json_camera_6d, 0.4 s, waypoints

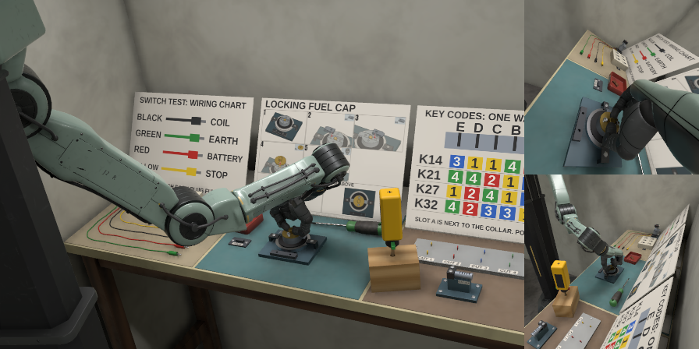R 74 141 1677, 11 86 50, -68 -31 67, 3, tips 22 40 128, 24 70 131, 8 53 79, -13 50 71. Camera 949, -16 -87 -46
{"arm": {"position": [0.074, 0.141, 1.677], "rotation": [-0.727, 0.414, -0.548, -0.678, -0.308, 0.667], "gripper": 0.003, "thumb": [0.022, 0.040, 0.128], "index": [0.024, 0.070, 0.131], "middle": [0.008, 0.053, 0.079], "ring": [-0.013, 0.050, 0.071]}}

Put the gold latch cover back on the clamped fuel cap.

{"arm": {"position": [0.074, 0.141, 1.677], "rotation": [-0.727, 0.414, -0.548, -0.678, -0.308, 0.667], "gripper": 0.009, "thumb": [0.022, 0.035, 0.128], "index": [0.023, 0.074, 0.131], "middle": [0.008, 0.053, 0.079], "ring": [-0.013, 0.049, 0.071]}}
